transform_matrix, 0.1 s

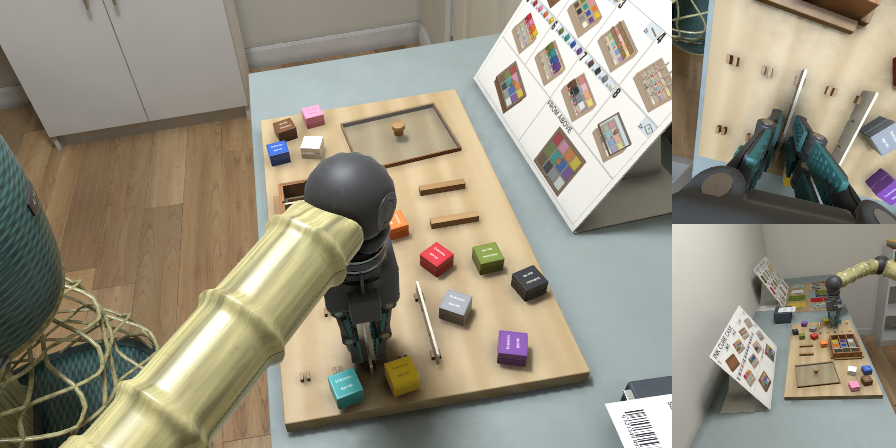R 606 -437 49, 0 0 -100, 98 -18 0, 16. Camera 499 -866 691, 15 69 -71, 95 -30 -10
matrix: 0.177 0.984 -0.004 0.606 0.984 -0.177 0.003 -0.437 0.003 -0.004 -1.000 0.049; gripper: 0.016

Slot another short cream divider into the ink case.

matrix: 0.170 0.985 -0.004 0.606 0.985 -0.170 0.004 -0.437 0.003 -0.004 -1.000 0.049; gripper: 0.000
